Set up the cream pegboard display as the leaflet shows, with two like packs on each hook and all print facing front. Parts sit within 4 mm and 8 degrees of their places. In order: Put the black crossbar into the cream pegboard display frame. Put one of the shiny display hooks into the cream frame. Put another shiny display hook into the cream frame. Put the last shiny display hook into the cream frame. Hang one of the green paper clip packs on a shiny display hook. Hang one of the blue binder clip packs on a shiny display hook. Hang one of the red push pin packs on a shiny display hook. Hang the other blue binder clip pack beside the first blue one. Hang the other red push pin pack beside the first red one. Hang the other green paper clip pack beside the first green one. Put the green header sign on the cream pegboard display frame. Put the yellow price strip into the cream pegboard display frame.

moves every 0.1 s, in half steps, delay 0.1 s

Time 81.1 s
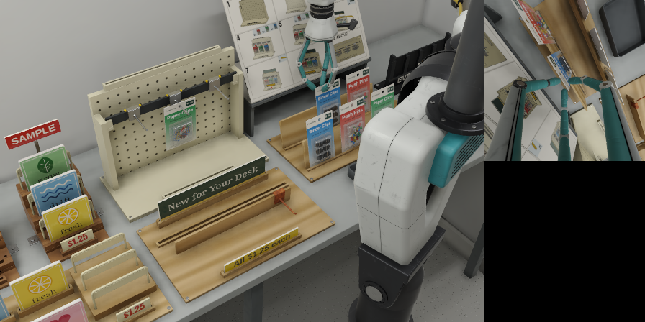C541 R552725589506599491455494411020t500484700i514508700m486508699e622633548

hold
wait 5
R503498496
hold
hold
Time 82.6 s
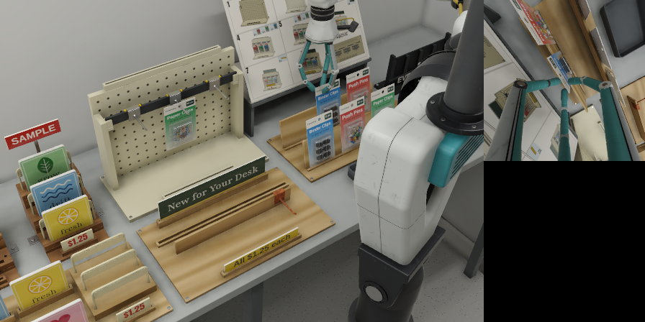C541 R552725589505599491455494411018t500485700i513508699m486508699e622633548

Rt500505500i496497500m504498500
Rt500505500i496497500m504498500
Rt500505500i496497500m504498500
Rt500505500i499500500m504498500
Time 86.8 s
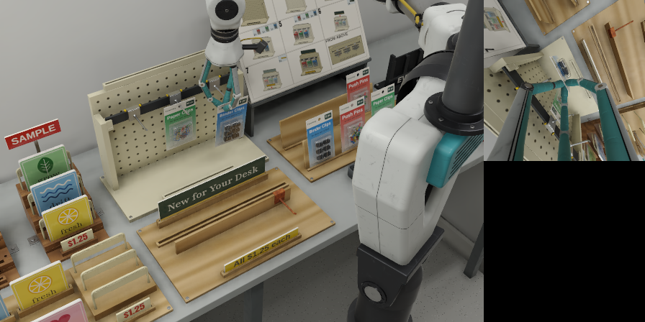C541 R489706542497599512457510410000t500496699i507505700m495503699e577629551

R489496519496494497500
R484496526496494497500
R483498524
R484500521
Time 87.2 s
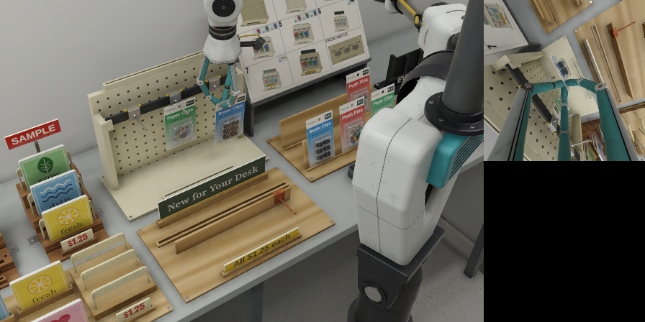C541 R487706545498599511459509409000t500496699i507505700m495503699e576629551

R486502521
R486502521504500503500
R485500519509500504500
R485498519513498507500
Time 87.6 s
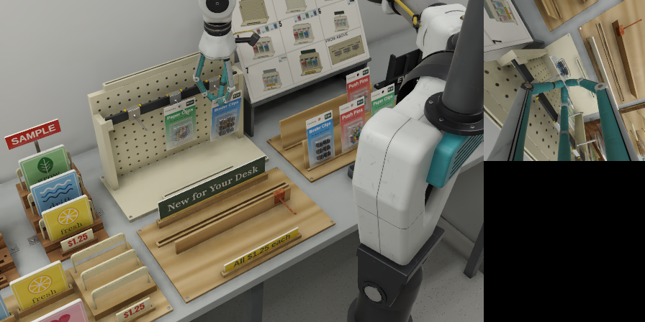C541 R485706549498599511460509409000t500496699i507505700m495503699e575630551

R486496516513498509500
R487496518514500511500
R487496518514500511500
R487498518513500507500
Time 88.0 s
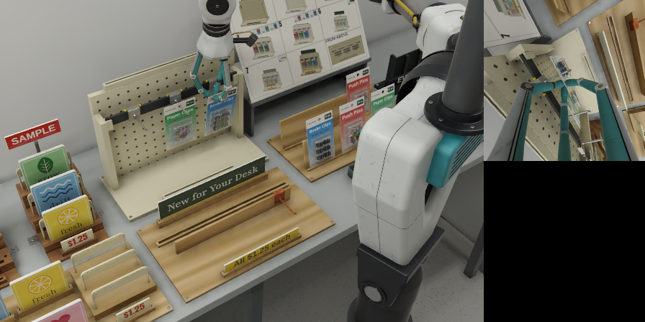C541 R482706553493598517460513409000t500496699i507505700m495503699e575629551

R487500513509500504500
R490502507
R495500503
hold
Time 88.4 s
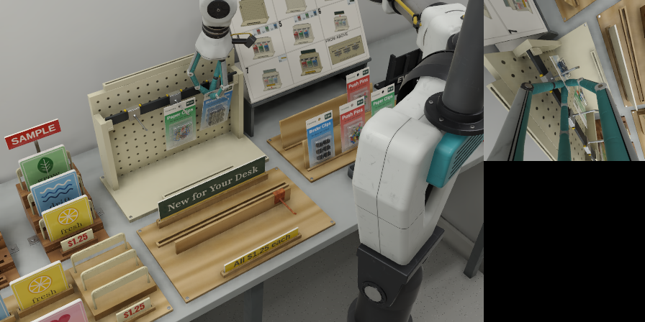C541 R480707556490597523459517410000t500496699i507505700m495503699e575629551

hold
hold
Rt500504498i494496498m505497498
Rt500501500i500500501m500500501
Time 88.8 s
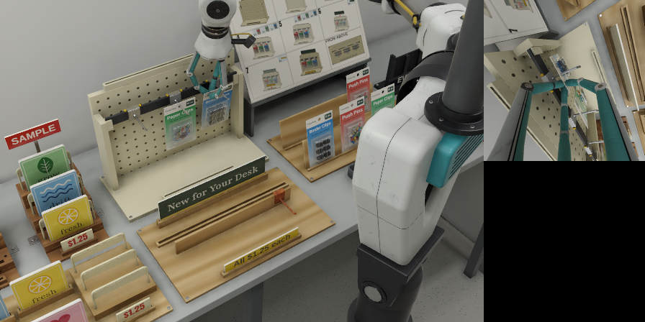C541 R479707556490597523459517410000t500496699i507505700m495503699e574629551

Rt500499500i501500500m499501500
Rt500498500i501501500m499501500
Rt500498500i501501499m498501499
Rt500497500i502501500m498501500
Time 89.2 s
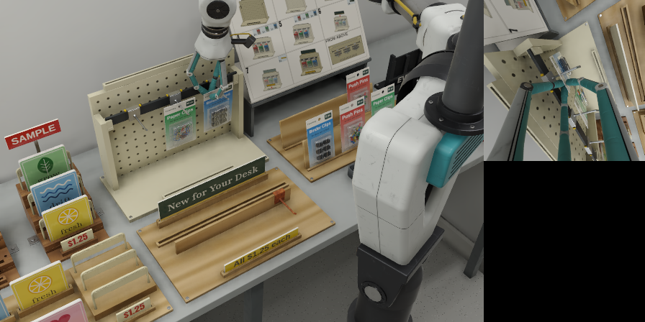C541 R479707556490597523459517410003t500494700i509506701m493504700e574629551

Rt500493500i505502499m495503500
Ri503501499
Ri501500499
hold
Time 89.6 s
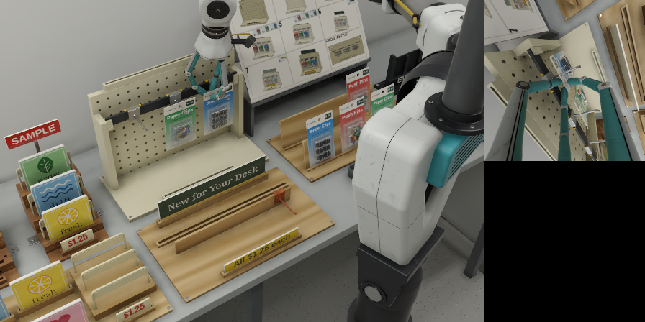C541 R479707556490597523459517410014t500487700i512507699m489506699e574629551

hold
hold
R501482497
R503468496
R509454496
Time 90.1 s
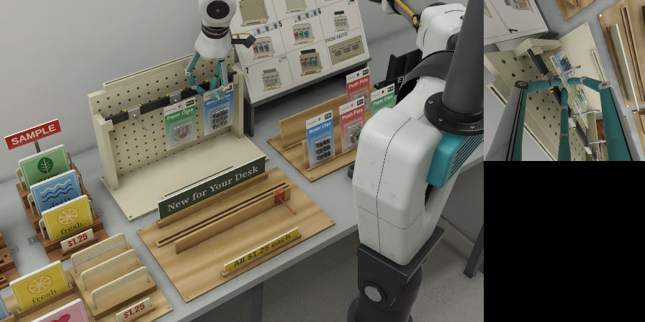C541 R479706556490597523459517410015t500486700i512507699m488507699e575629551

R521454494t500497500i502501500m498501500
R547462496
R580472498
R610476501e608488511
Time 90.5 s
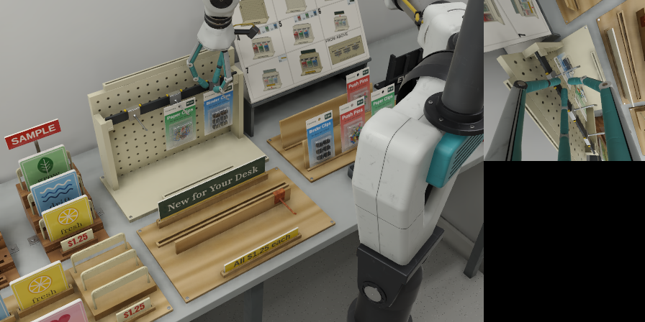C541 R482700556490597523459517410018t500484700i513508699m487508699e578627551

R631478502e631488508
R640480506497500499500e641490501
R641484514496500497500
R639490531493502495500
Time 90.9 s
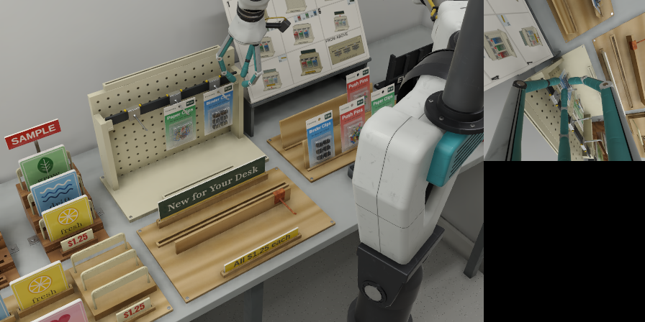C541 R501696557490597523459517410020t500483700i514508699m486508699e597625553

R632498545490502494500
R625506562487502493500
R617512578485502492500
R611516587482504491500
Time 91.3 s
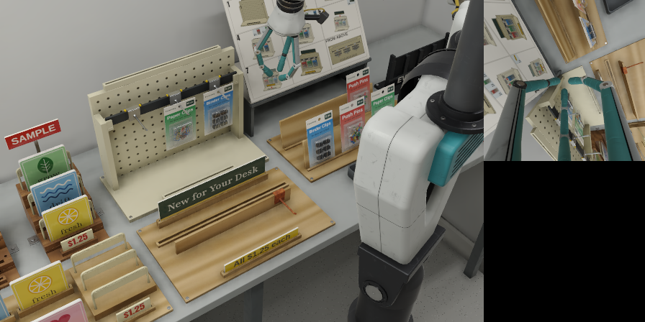C541 R523696563492598519459514410020t500483700i514508699m486508699e618625549

R608518591482504491500
R608522594482504491500
R608520594484504490500
R608520594484504490500
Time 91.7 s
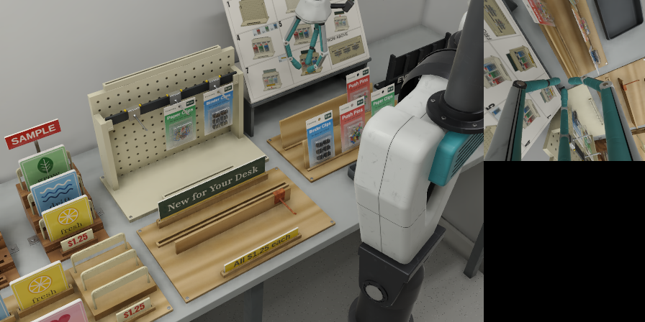C541 R541700578497600508458506410020t500483700i514508699m486508699e629626546

R608522594484502490500
R607524592482502491500e504500500
R603530589485502492500
R592544577487504493500
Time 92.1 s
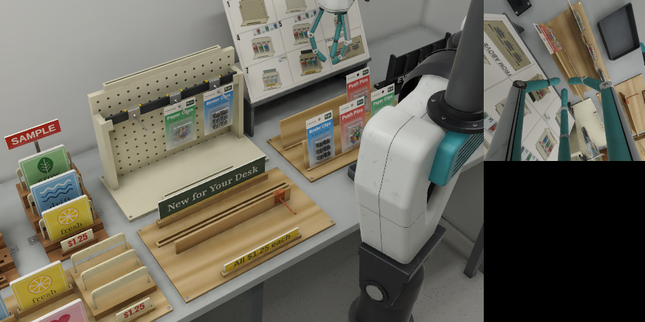C541 R559704593502600498457499410020t500483700i514508699m486508699e632627544

R573558562490502494500
R551562539
R530554521
R514532506
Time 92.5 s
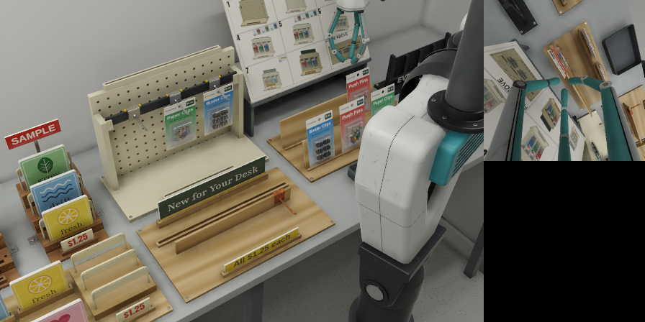C541 R573712604505599491455494411020t500483700i514508699m486508699e630629545

R506514499
hold
hold
hold
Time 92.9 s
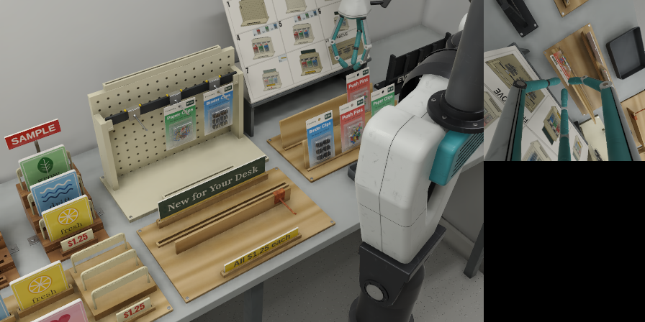C541 R575717605506599491456494411020t500483700i514508699m486508699e630630545

R500512496
R502524495
R503534492
R503534492
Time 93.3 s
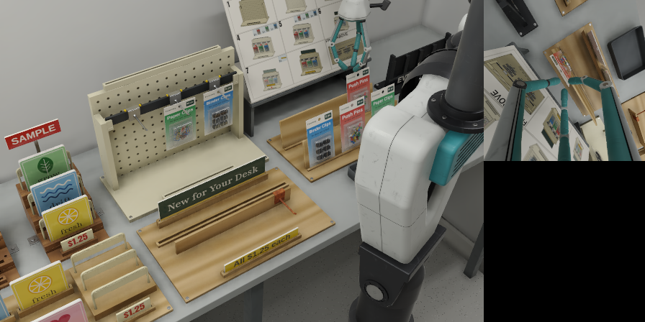C541 R575719605506599491455494411020t500483700i514508699m486508699e630630545

R503532492
R501526493
R502518495
hold
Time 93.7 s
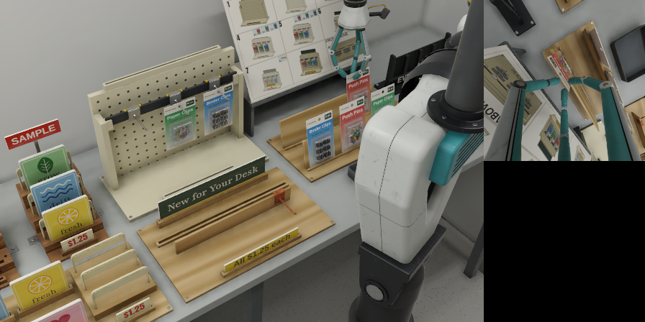C541 R575725604506599491455494411020t500483700i514508699m486508699e629632545

hold
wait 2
Rt500506500i496498500m504498500
hold
Rt500506500i496498500m504498500
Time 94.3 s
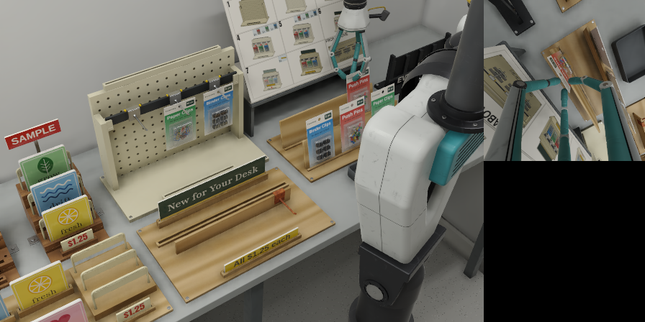C541 R575726604506599491455494411018t500485700i513508699m487508699e629632545

Rt500506500i496498500m504497500
Rt500505500i496498500m504497500
Rt500506500i496498500m504497500
Ri501500500m504498500
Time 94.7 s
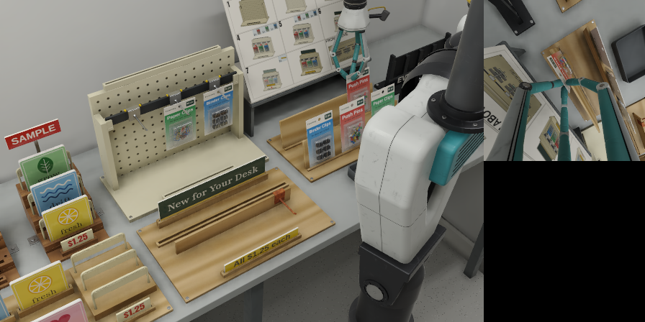C541 R575726604506599491455494411004t500493700i508505700m492504700e629632545

Rt500502499i499499499m501500499
Rt500505497i493495497m506497497
Rt500509496i488492495m511494495
Rm510494496
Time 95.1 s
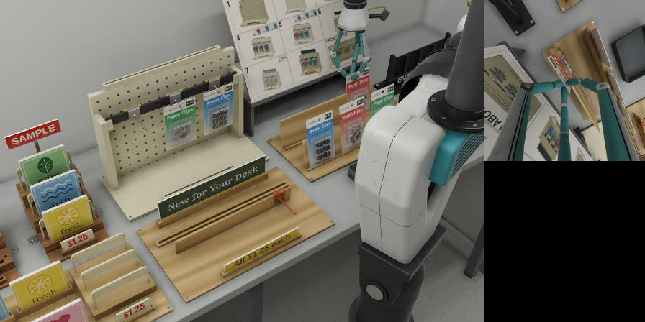C541 R575726604506599491455494411002t500495700i508505699m494504699e629632545

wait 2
R497480499
R496466502
R496454500503500501500
R502452495505500502500
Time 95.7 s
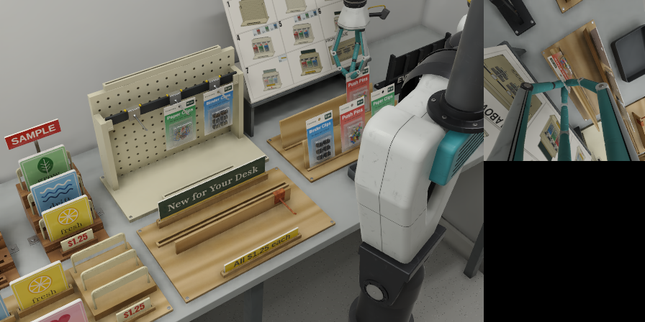C541 R575724605506599491456494411000t500496699i507505699m495503699e629632545

R509438482513500504500
R514420470519500506500
R505400453525498510500
R490392436525498510500
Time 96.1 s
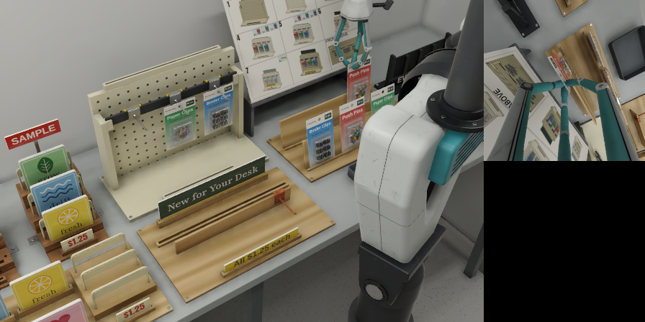C541 R575715604504600497456499410000t500496699i507505699m495503699e636629543

R453412420521498510500
R419444411514500506500
R395474407
R384492408503500501500
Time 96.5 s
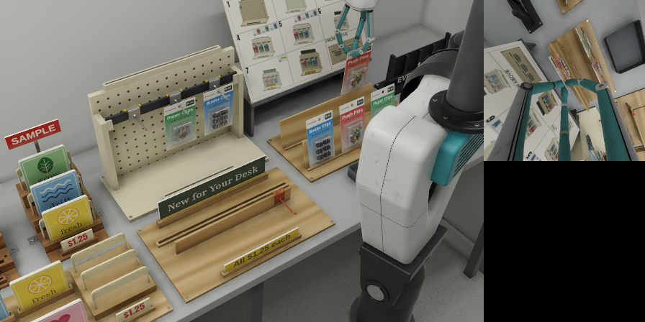C541 R570701594498600510456508410000t500496699i507505699m495503699e645626537

R382498407
R381498405e431500537
R379498406501500502500e422498537
R380498408e415498536
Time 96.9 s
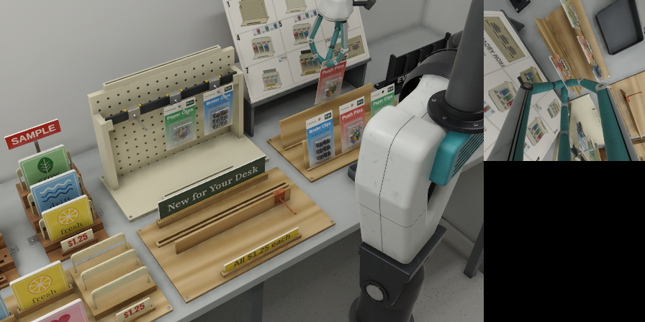C541 R551700579498599511456509411000t500496699i507505699m495503699e637627542

R380500408e410500534
R382498407501498502500
R382498407
R380500408
